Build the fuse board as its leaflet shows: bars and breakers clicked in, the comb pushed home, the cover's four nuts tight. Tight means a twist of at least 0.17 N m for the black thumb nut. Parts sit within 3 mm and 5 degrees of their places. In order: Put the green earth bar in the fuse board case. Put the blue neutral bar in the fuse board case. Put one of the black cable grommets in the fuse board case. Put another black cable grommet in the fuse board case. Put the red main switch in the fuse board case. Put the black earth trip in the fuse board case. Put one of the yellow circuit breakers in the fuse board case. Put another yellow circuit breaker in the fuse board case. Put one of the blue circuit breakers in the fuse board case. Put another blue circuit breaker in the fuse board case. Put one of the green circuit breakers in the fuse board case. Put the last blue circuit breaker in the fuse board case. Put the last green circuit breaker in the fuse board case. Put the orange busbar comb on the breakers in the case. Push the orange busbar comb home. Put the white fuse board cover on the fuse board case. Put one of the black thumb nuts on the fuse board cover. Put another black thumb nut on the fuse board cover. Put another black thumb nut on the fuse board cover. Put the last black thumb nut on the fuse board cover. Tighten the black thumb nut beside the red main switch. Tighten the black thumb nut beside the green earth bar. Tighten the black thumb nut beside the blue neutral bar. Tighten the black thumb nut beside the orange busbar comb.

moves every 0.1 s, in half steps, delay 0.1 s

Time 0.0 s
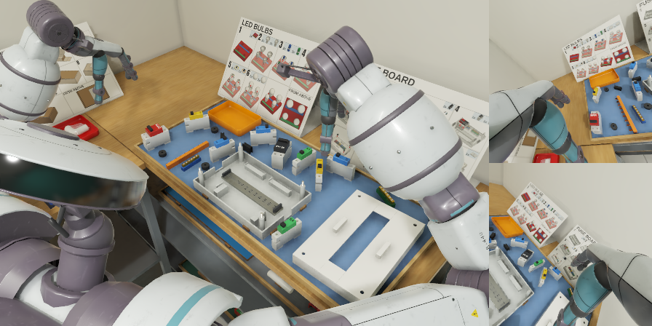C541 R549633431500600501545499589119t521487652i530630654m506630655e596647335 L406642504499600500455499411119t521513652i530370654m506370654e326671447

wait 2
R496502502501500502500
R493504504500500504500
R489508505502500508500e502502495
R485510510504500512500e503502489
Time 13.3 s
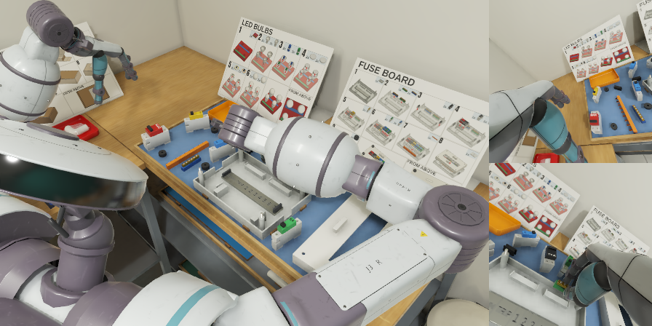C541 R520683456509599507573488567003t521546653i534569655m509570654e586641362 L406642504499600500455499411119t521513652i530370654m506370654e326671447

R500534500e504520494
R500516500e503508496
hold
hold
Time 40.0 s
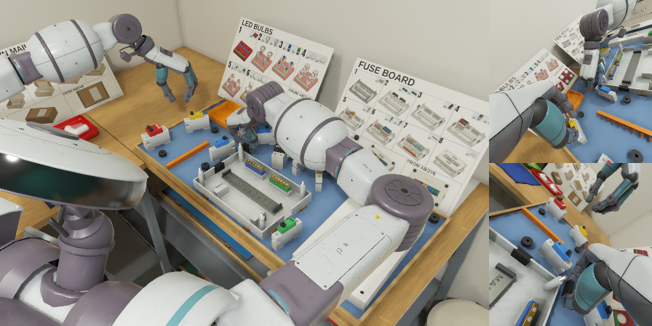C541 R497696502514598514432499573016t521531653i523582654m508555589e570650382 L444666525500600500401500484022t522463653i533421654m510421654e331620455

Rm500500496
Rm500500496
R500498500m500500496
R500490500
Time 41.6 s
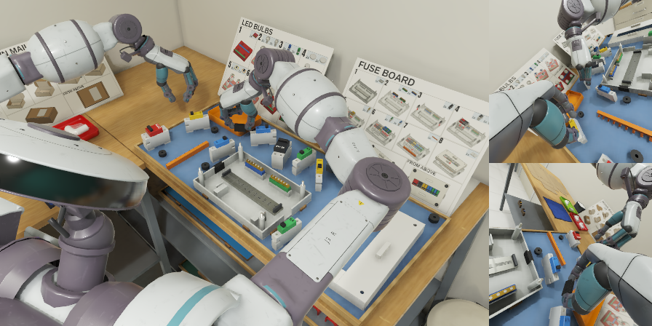C541 R492678505503598521401500517016t521532653i523582654m509556578e559646393 L444666525500600500401500484022t522463653i533421654m510421654e331620455

R479502515499422498500e401484569
R478502518499424498500e387472569
R480506517499430498500e380466568
R482520514498444496500e391472554
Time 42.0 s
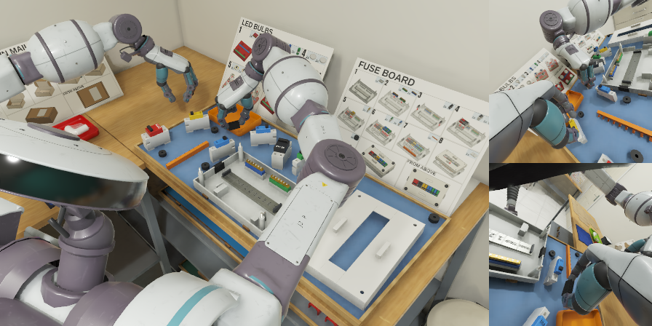C541 R487679509490597520408499461016t521532653i523582654m509556578e539644407 L444666525500600500401500484022t522463653i533421654m510421654e331620455

R487536509498458496500e413482536
R496552505500476496500e452492520
R501558502e487498505
R502548499e500502500
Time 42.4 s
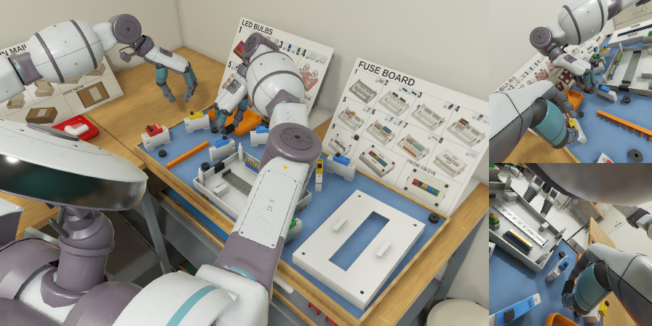C541 R484687511485597516426500433016t521532653i523582654m509556578e522640415 L444666525500600500401500484022t522463653i533421654m510421654e331620455

R502532499e502504499
R500516500500500500500e502502499
hold
hold
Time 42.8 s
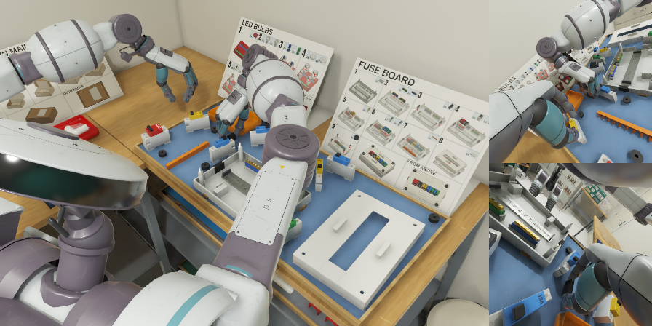C541 R484693511485598516426500433016t521532653i523582654m509556578e522641415 L444666525500600500401500484022t522463653i533421654m510421654e331620455

hold
R500502500499498498500
R498506501497498495500
R497508504496496493500
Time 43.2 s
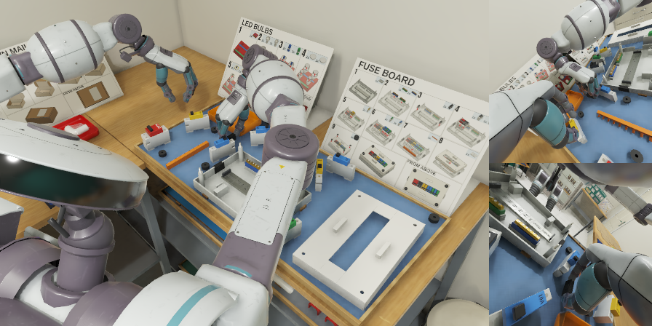C541 R484693511486598516426500432016t521532653i523582654m509556578e520640416 L444666525500600500401500484022t522463653i533421654m510421654e331620455

R496510505494496492500
R496508502495496494500
R498506501497496495500t502516496i502485496
Rt501505499i501495499
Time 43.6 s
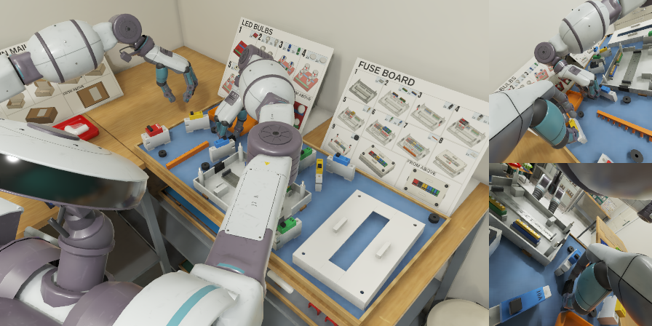C541 R483695511490599512428501430016t521532653i523582654m509556578e512640418 L444666525500600500401500484022t522463653i533421654m510421654e331620455

R500502500t500499500i500501500
R500500500499500498500
Rt500499500
Ri500500499
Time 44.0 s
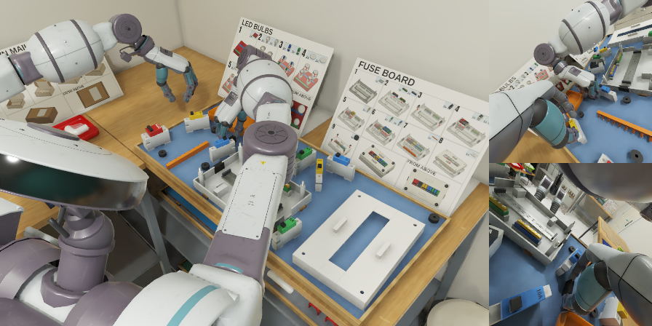C541 R484696511491599511429502430019t521530653i523584655m509556578e511640418 L444666525500600500401500484022t522463653i533421654m510421654e331620455

Rt500497500i500502500
R500494500t500493500i499508500m500499504
R500484500t500491500i499509500m500498508
R500472500t500495500i499505500m500499510
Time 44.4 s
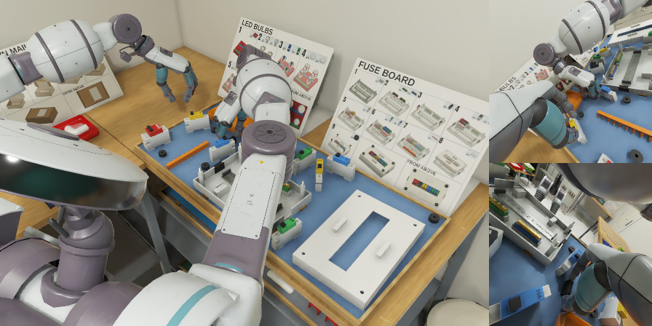C541 R483695511492599511429502430026t521526653i522589655m509555581e511639418 L444666525500600500401500484022t522463653i533421654m510421654e331620455

R500462500m500500508 Lt500502500i501498500m499498500
R500440500t500501500m500500506 L505502497500490500500t500503500i501496500m499497500
R503422496500502500500m500500503 L515508494500476500500i500497500m500497500
R515418481500508500500m500500502e561456482 L526512489500458500500
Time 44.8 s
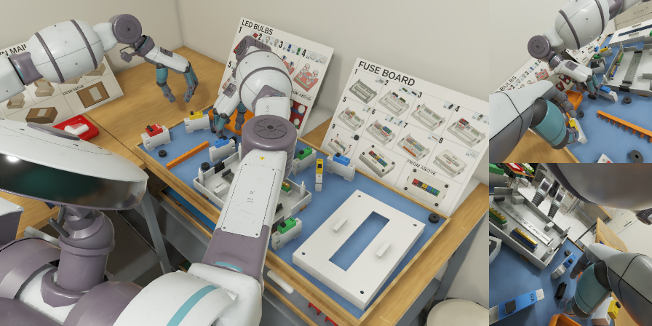C541 R483684511492599511429502430030t521523653i522593655m509554591e512633418 L445666525500600500402500479027t521465653i534418654m509419654e330619455

R528434463499516498500e607464463 L536516486500444500500
R545458443497524499500e641482441 L543518483502438499500
R554480430498528501500e650500430 L543520483502438499500
R559492422497532504500e648508417 L539522484502436499500
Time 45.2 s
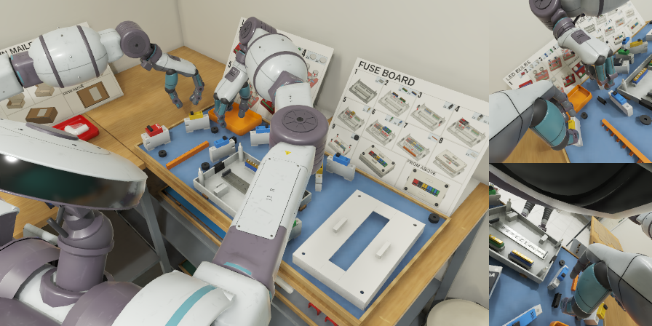C541 R490672502495599512420504440029t521523653i522593655m509554592e539628407 L452670522500600499419499442028t521466653i533418654m509417654e331615454

R560492415497534504500e639508408 L542520485502434499500e539486518
R565494408496536502500e630508399 L544522484500430500500e558490524
R571494405496540502500e623504390 L547524482501426502500e574484530
R574494403495542503500e612502382 L549524482501424502500e590480530
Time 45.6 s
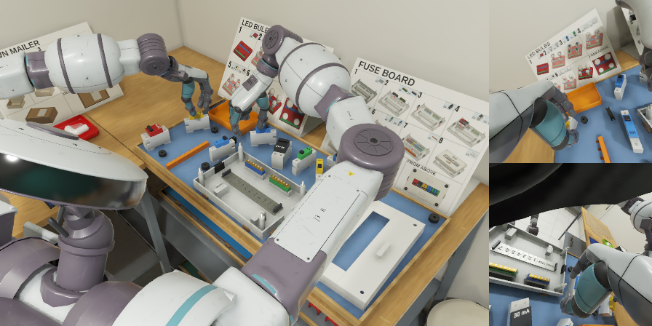C541 R503670484499599512407503462029t521523653i522593655m509554592e567629386 L461675519501600499457499410028t521466653i533418654m509417654e342612459

R575492401495540503500e602500378 L549524482503424501500e604478532
R572494400495540503500e592500372 L547524482502422504500e615482531
R572496400495540503500e581500369 L547524482500422504500e625492528
R573494402495540503500e570500365 L549524482500424504500e628498522
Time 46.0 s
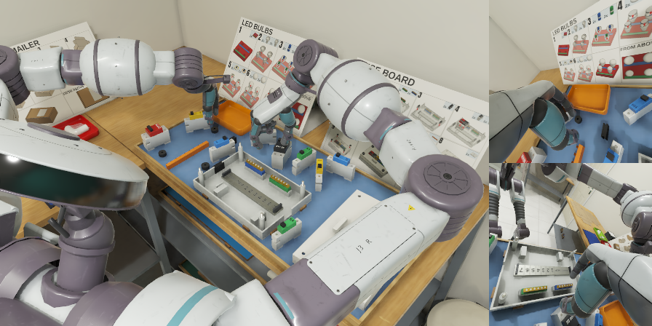C541 R519668464502600509400502492029t521523653i522593655m509554592e587628360 L471680515501600500512499401028t521466653i533418654m509417654e364609465

R574494403496542502500e560500363 L547528482500426504500e630506516
R574492403496542502500e552498361 L544530484502432504500e615510513
R573494402496540502500e541498360 L534536487501448502500e590518505
R571492403497540504500e531498358 L522538491499464503500
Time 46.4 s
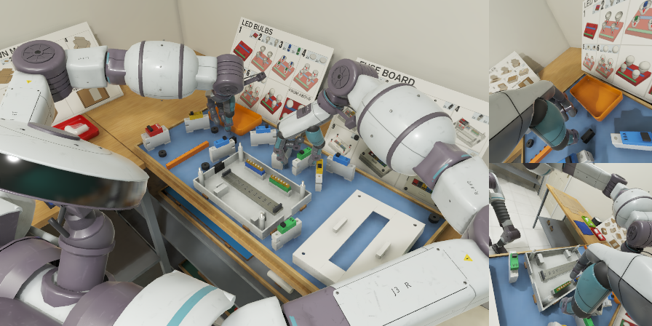C541 R535667443503600507403502523029t521523653i522593655m509554592e598627330 L480686512500600500559500419028t521466653i533418654m509417654e387611468

R570492404497540504500 L509532495499482503500
R570492404496540502500 L504524498
R570494404495540503500 L500514500500498500500
R572492404496540502500 L500502500
